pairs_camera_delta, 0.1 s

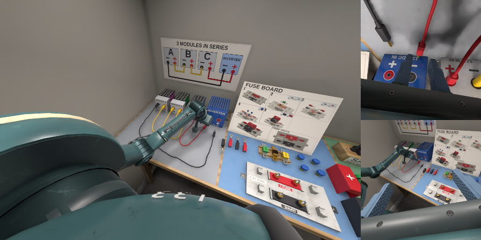R 404 106 12, -26 -31 91, 96 -17 21, 110. L 143 18 727, 32 35 88, -79 -42 45, 30. Base. Head 34 43. Camera 566, 0 -73 -68

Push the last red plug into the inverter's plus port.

R: position x=+0 y=+0 z=+0 | L: position x=+8 y=+9 z=+17 rotation rx=+0.1 ry=-0.3 rz=-0.3 | base forward=+0 left=+0 turn_left=+0.0
